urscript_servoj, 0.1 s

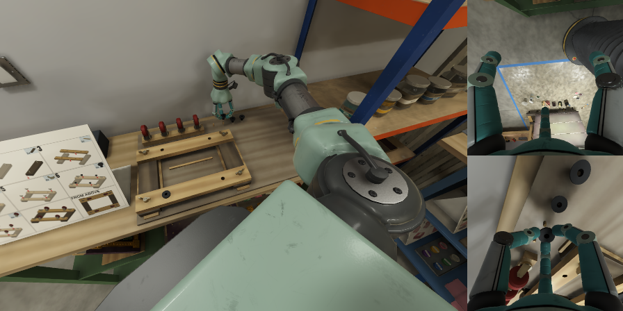R joints 85 44 -100 49 -112 92 1, 601 -455 70, 0 0 -100, -91 41 0, 20, tips 0 -18 145, 19 10 147, -13 8 145. L joints -10 121 12 122 -89 88 -82, 347 395 281, 0 0 -100, 0 -100 0, 142, tips 0 82 147, 71 -41 147, -71 -41 147. Torso joints 432. Base. Head -42 52. Camera 82 -51 600, 45 -42 -79, -68 -74 0
servoj([1.4800, 0.7644, -1.7399, 0.8517, -1.9463, 1.6131, 0.0192]) # right
rq_move(219) # right
set_thumb([0.000, -0.018, 0.145]) # right
set_index([0.019, 0.010, 0.147]) # right
set_middle([-0.013, 0.008, 0.145]) # right
servoj([-0.1767, 2.1127, 0.2020, 2.1307, -1.5603, 1.5386, -1.4226]) # left
rq_move(0) # left
set_thumb([0.000, 0.082, 0.147]) # left
set_index([0.071, -0.041, 0.147]) # left
set_middle([-0.071, -0.041, 0.147]) # left
set_torso([0.432])
set_base([0.000, 0.000, 0.0000])
set_head([-0.7410, 0.9081])

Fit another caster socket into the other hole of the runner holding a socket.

servoj([1.5658, 0.8651, -1.7574, 1.1220, -1.9946, 1.6705, 0.1647]) # right
rq_move(245) # right
set_thumb([0.001, -0.011, 0.142]) # right
set_index([0.002, 0.001, 0.137]) # right
set_middle([-0.004, 0.007, 0.142]) # right
servoj([-0.1737, 2.1118, 0.2007, 2.1326, -1.5610, 1.5394, -1.4219]) # left
set_base([0.000, 0.000, -0.0004])
